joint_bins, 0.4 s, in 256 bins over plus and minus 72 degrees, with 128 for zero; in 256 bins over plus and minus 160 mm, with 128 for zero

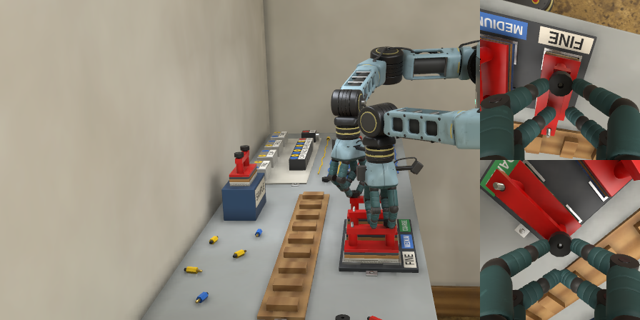R joints 93 -2 -102 75 -84 79 -150, 447 87 102, 0 0 -100, 70 71 0, 18, tips 18 -17 129, 19 18 130, -19 5 125, -19 -5 125. L joints 45 82 -51 126 -99 89 144, 374 324 103, 0 1 -100, -20 98 1, 22, tips 19 20 131, 19 -19 131, -19 -12 131, -19 14 131. Torso joints 739. Base. Camera 393 1741 596, 19 -95 -24, -98 -18 -6

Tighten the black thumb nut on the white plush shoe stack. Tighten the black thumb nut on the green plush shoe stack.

130 132 126 137 129 125 207 8 128 130 128 128 126 127 128 127 128 128 129 129 128 125 128 130 127 130 59 8 128 112 118 128 151 111 128 149 112 128 107 113 128 128 128 128
